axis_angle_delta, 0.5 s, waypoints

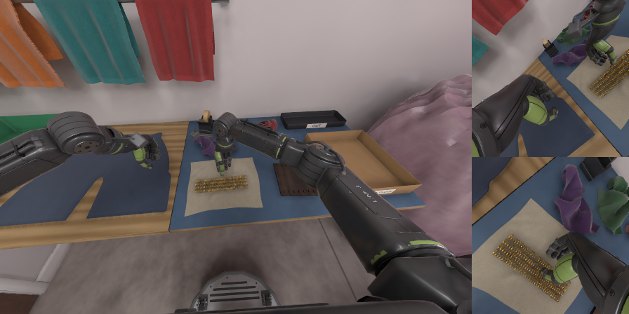R 521 39 828, -50 -2 -87, 85 19 -49, 30, tips 15 24 124, 21 69 126, 4 69 126, -12 69 122, -27 70 109. L 459 253 962, -1 -2 -100, -99 16 0, 20, tips 16 -32 123, 21 -66 125, 4 -68 125, -12 -70 122, -28 -71 109. Base. Head -3 46. Camera 103 -2 1344, 69 -4 -72, -5 -100 0

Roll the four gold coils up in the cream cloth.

right position: -2.4 -3.0 1.5; rotation: 0.06 -0.86 -0.50 8.1; gripper: 2.9; thumb: 0.0 0.1 0.0; index: 0.0 0.0 0.0; middle: 0.0 0.1 0.0; ring: 0.0 0.0 0.0; little: 0.0 0.1 0.0
left position: -3.0 -3.3 -3.6; rotation: -0.61 0.10 0.78 6.7; gripper: 2.9; thumb: -0.1 0.8 0.1; index: 0.0 -0.3 0.1; middle: 0.0 -0.2 0.0; ring: 0.0 0.0 0.0; little: 0.0 0.0 0.0
base: 0.0 0.0 0.0
